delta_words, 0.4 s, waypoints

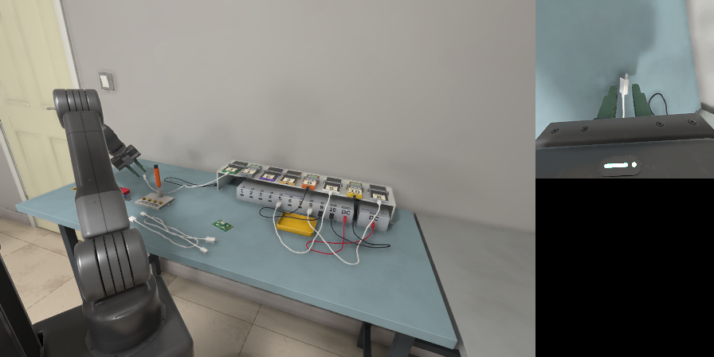R -556 469 1082, 37 85 37, 65 -52 55, 23. Base. Camera 505, 2 40 92, 100 -5 0

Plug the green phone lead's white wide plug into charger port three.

R down 9 away 1 tipnear 1 cw 8 close 7 B500500500
